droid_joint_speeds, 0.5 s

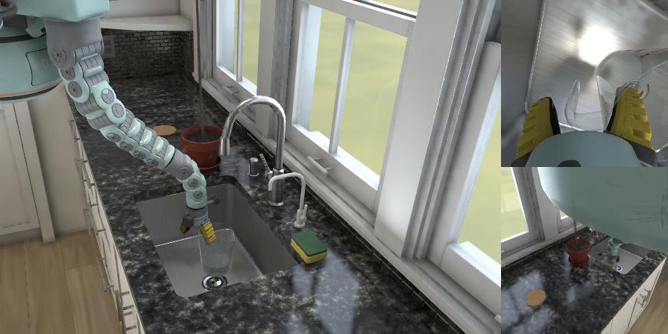R joints 4 9 -15 4 -34 -17 136, 498 164 102, 0 1 -100, 98 -22 -1, 73. Torso joints 798. Camera 1072 -987 1074, -28 83 -48, 94 34 4

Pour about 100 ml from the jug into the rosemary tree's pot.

[-0.15, 0.05, 0.06, -0.06, 0.13, 0.04, 0.09, 0.17, 0.000]
